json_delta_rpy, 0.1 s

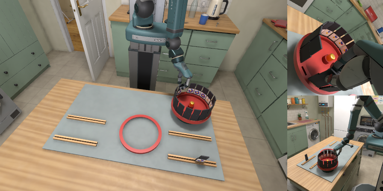R 389 274 959, 14 -4 -99, 67 74 6, 0, tips 16 38 124, 21 52 126, 4 53 125. Base. Camera 1002 129 1479, -69 -7 -72, -15 99 5

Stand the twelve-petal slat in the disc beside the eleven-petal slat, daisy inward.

{"arm": {"position": {"x": -1.6, "y": 2.0, "z": 0.3}, "rotation": {"roll": 0.1, "pitch": 1.4, "yaw": -0.7}}}
